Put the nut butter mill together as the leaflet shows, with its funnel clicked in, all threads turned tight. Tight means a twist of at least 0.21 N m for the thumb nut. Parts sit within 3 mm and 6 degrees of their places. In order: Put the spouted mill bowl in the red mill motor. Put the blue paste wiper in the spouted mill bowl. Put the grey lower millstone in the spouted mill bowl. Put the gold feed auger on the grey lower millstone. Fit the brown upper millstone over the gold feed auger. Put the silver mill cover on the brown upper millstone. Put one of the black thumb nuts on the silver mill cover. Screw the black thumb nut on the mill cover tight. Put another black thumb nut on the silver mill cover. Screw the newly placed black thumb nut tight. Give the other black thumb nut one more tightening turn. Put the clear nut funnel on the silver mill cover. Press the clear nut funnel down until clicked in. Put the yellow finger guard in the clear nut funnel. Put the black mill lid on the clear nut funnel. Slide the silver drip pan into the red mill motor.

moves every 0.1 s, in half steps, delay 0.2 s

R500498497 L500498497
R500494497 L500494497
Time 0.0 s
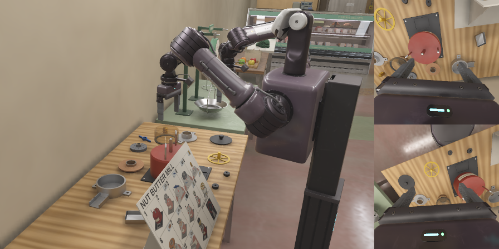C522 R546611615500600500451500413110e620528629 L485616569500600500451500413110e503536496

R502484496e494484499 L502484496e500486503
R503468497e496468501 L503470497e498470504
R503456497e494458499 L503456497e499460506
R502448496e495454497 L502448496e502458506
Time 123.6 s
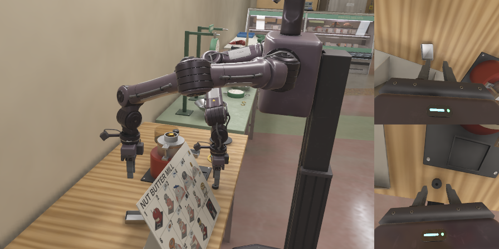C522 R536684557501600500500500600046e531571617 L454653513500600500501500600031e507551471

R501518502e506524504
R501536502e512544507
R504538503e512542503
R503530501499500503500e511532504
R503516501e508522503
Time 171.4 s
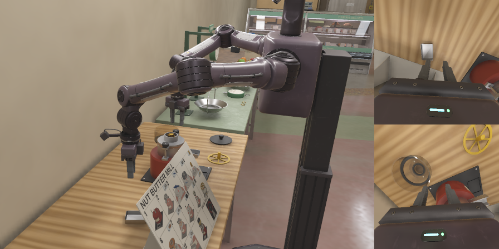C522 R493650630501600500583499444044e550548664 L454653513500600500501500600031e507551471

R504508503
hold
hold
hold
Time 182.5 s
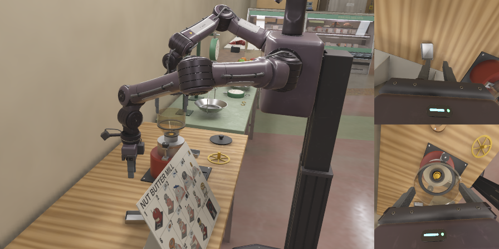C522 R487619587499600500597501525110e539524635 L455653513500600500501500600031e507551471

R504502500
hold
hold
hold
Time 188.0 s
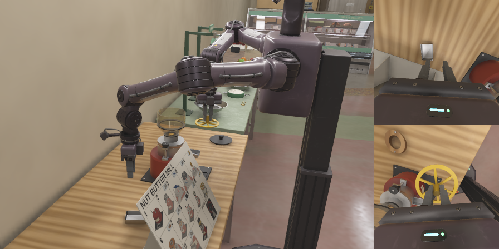C522 R528637613500600500599501512014e561539672 L454653513500600500501500600031e507551471

R427420453500466500500e469432429
R415444445500460500500e456450417
R407466438498456501500e445474411
R403480435498456501500
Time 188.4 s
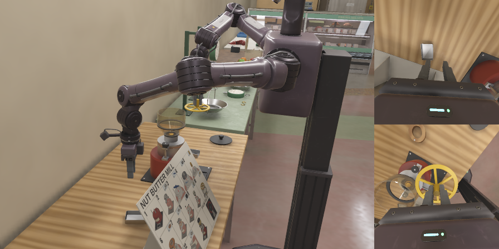C522 R515615605500600500595500532014e556520659 L454653513500600500501500600031e507551471

R410490441501458502500
R438504458501470502500
R468516480499482503500
R489520496
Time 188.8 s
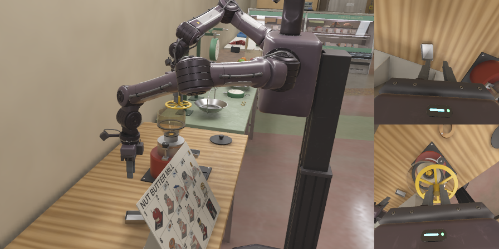C522 R494608591501600500579499561014e545516639 L454653513500600500501500600031e507551471

R502518504
R504510503
hold
hold
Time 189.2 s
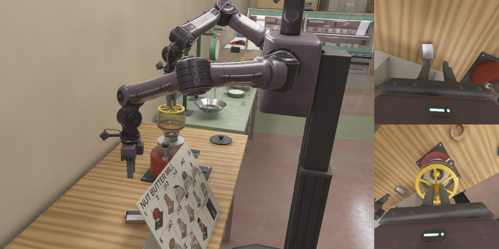C522 R487612586500600500571500570014e541519634 L454653513500600500501500600031e507551471

hold
hold
hold
R504498505
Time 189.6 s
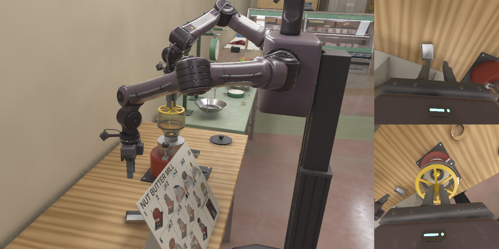C522 R487613586500600500571500570014e541519634 L454653513500600500501500600031e507551471

R504498505
hold
hold
R504506500
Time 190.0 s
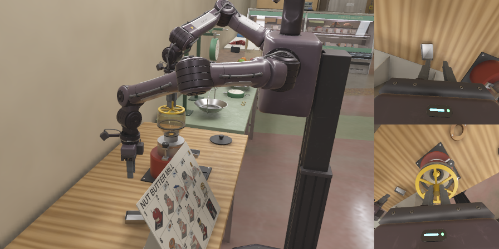C522 R487613587500600500572500570014e541519634 L454653513500600500501500600031e507551471

R504514500
R504516503
R504514503
R503508501
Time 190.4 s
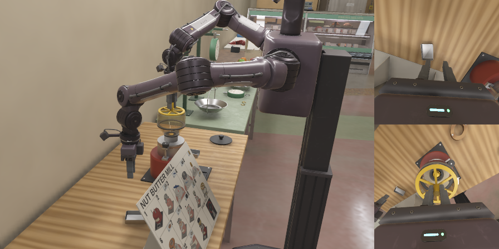C522 R487615587500600500571500570014e541520634 L454653513500600500501500600031e507551471

hold
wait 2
R504498503
R504502503
R504520503
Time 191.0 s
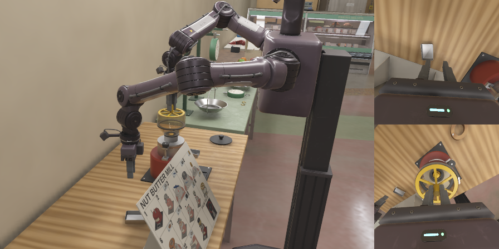C522 R487616587500600500572500570014e540521634 L454653513500600500501500600031e507551471

R504540503
R503544501
R503538501
R503530501
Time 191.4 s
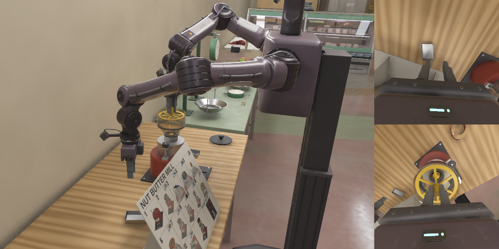C522 R487620587500600500572500570014e539523635 L454653513500600500501500600031e507551471

R503522501
R504510503
R504502503
hold
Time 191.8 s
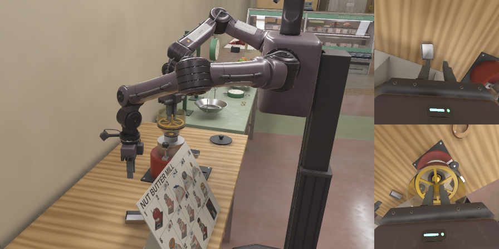C522 R487628587500600500572500570014e537527634 L454653513500600500501500600031e507551471

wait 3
R503500501
hold
hold
R502500499500500500526
hold
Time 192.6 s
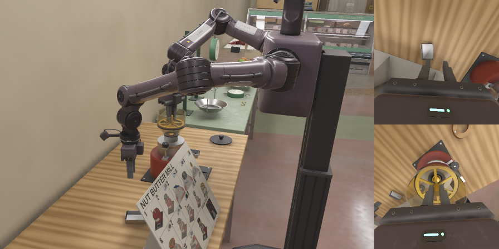C522 R487629587500600500572500570014e537528634 L454653513500600500501500600031e507551471

hold
hold
R505500502
hold
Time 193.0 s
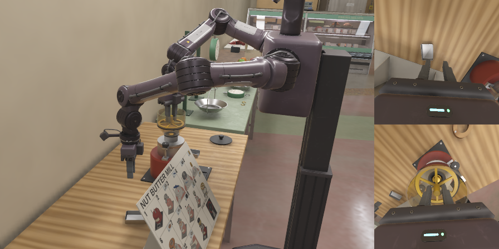C522 R487629587500600500572500570032e537528634 L454653513500600500501500600031e507551471

hold
hold
R503464501500500500508e508478494
R505432506500502500500
R523424529500512500500
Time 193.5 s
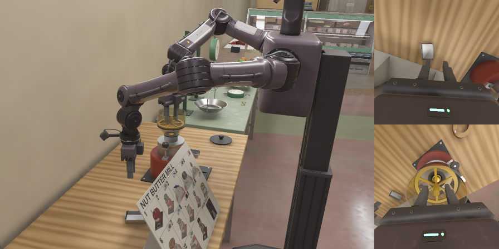C522 R487629587500600500572500570040e537528634 L454653513500600500501500600031e507551471

R544436557500522500500
R560466580500530500500
R569500596500536500500e552500588
R571526599500538500500e556512586
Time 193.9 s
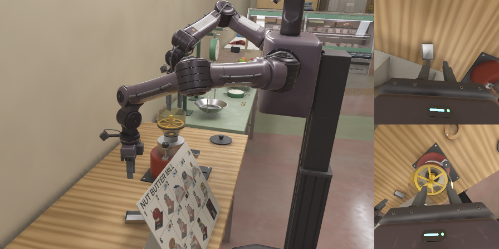C522 R491615593500600500577500563048e544519641 L454653512500600500501500600031e507551471

R568540594500536500500
R565550587500534500500
R563560583500532500500
R562566581499532498500e551540558
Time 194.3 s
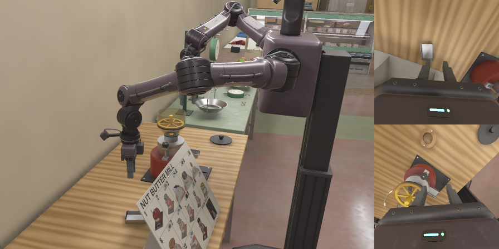C522 R506619614499600500592501540048e557522661 L454653513500600500501500600031e507551471

R562568579499532498500e554552554
R561570582500532500500e563564554
R561570582502532499500e570574551
R560568580502532499500e575576542
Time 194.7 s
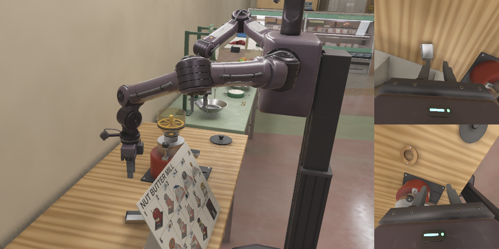C522 R519633631500600499599500515048e570532676 L454653513500600500501500600031e507551471

R560568580501532502500e584568533
R560568580501530502500e581556522
R560570580500530500500e575548513 Le496506506
R559568578500532500500e569536505
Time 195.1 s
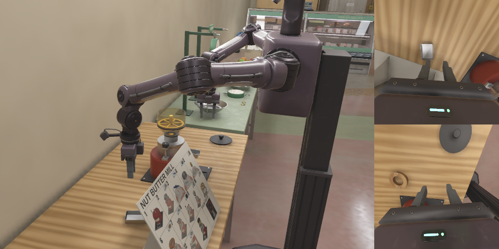C522 R531647647500600500600500494048e589548686 L454653513500600500501500600031e507551471

R560568580502532499500
R556568577500532500500
R555566574501530502500
R543560555501522502500
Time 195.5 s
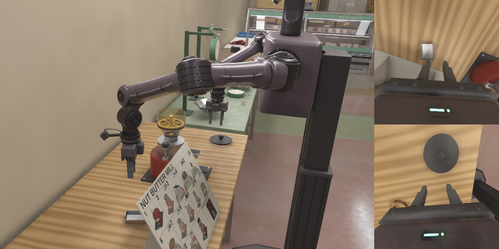C522 R545665668500600500594500467048e605556688 L455653513500600500501500600031e507552471

R526550532500512500500
R510528513502506499500
hold
R501498497501500502500
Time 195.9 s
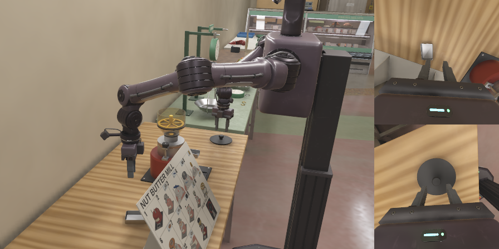C522 R555678680500600499587500451048e610558687 L455653513500600500501500600031e507552471

hold
hold
R502498499
hold
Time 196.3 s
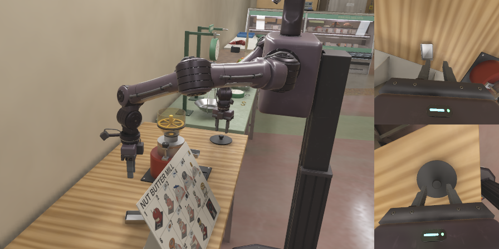C522 R555679681500600500587500451048e610558687 L454653513500600500501500600031e507552471

R499498498
R498496496
R500496496
hold
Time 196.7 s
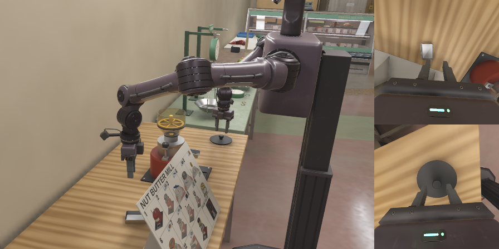C522 R554679681500600500587500451048e609558687 L454653513500600500501500600031e507552471

hold
R502522499
R502546499e471522498
R502548499
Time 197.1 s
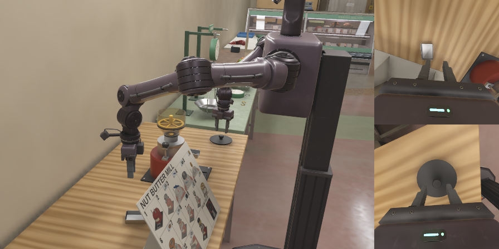C522 R554679680499600500587500451048e609558687 L454653513500600500501500600031e507552471

R504538498
R501518497500500500500
R503504496
hold
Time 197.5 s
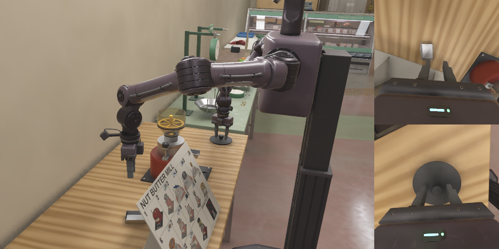C522 R555690681500600500587500451048e604563687 L454653513500600500501500600031e507551471

hold
R500498500500500500460
R500498500500500500460
R502498499500500500460
R501498497500500500460
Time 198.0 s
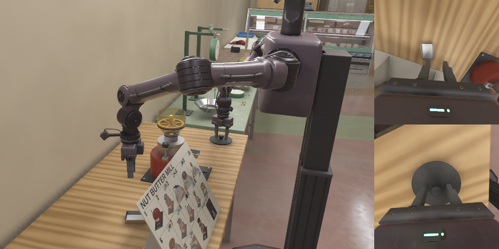C522 R555690680500600500587500451048e603563687 L454653513500600500501500600031e507551471

R501498497500500500472
hold
R502498499
hold
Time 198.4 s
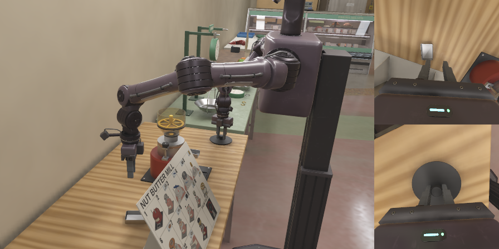C522 R554690680500600499587500451026e603563687 L454653513500600500501500600031e507551471

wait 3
R497464495
R491430485501496502500
R477412465501488502500
R463408440500482500500
R451410428501478497500
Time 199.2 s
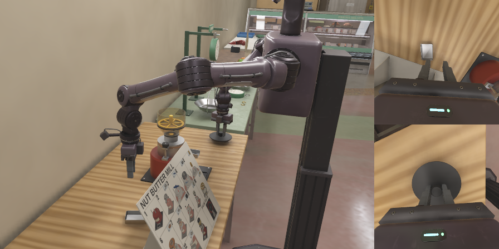C522 R554685680500600500587500451026e607561687 L454653513500600500501500600031e507551471

R446414424501476497500
R446416424500476500500
R446416424500476500500e433480498
R449416424499476498500
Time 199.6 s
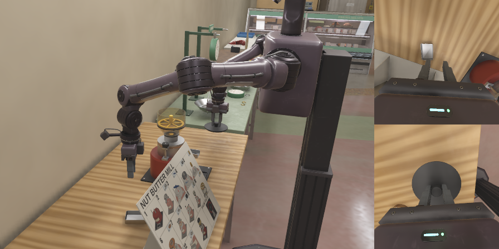C522 R543663665500600500594500466026e604558687 L454653513500600500501500600031e507551471

R449416424500478500500
R448418423498478501500e418454481
R448418423500476500500e408424468
R446416424500476500500e414406459
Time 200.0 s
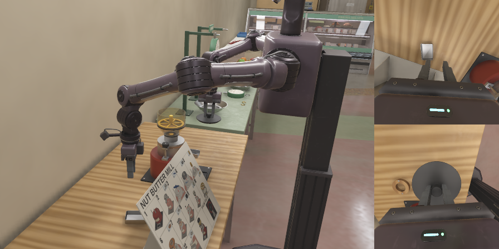C522 R533647650500600500598500482026e590553686 L454653513500600500501500600031e507551471

R449416424500476500500e424402447
R448418423500476500500e429414438
R446424422500476500500e434424429
R441436417498474501500e433442423
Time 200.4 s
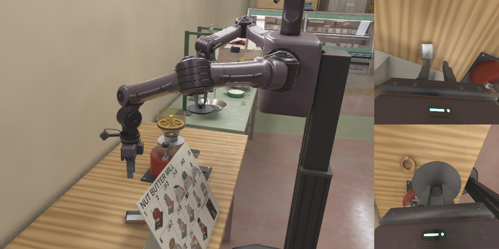C522 R519626632500600500600500502026e572534678 L454653513500600500501500600031e507551471

R436446411498472501500e431462420
R433462405500470500500e426478413
R432476402500468500500e428486403
R432484402498468501500e434492398
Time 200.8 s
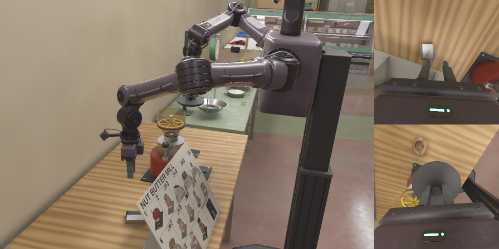C522 R506612613500600500598500522026e558521661 L454653513500600500501500600031e507551471

R437490408498472501500
R458504434499480503500
R479516464501488502500
R493520490
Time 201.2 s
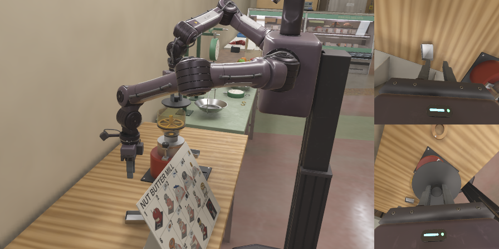C522 R490608591501600500590499544026e544518640 L454653513500600500501500600031e507551471

R501518502498498501500
hold
hold
hold
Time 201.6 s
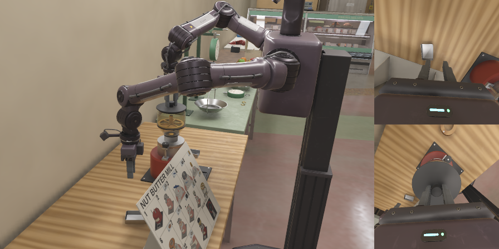C522 R487612586501600501587499549026e541521635 L454653513500600500501500600031e507551471

hold
hold
R504500505
R505500506
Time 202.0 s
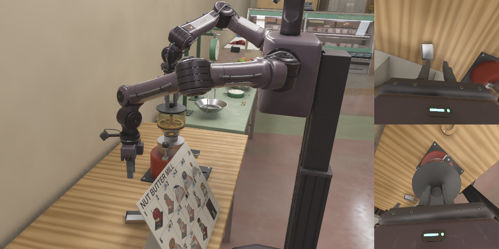C522 R487612586500600500587500549026e540521635 L454653513500600500501500600031e507551471

hold
hold
hold
R504506503
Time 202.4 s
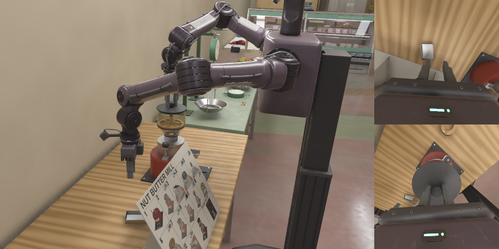C522 R487612587500600500587500549026e541521635 L454653513500600500501500600031e507551471

R504514503
R504518503
R504518503
R504510500
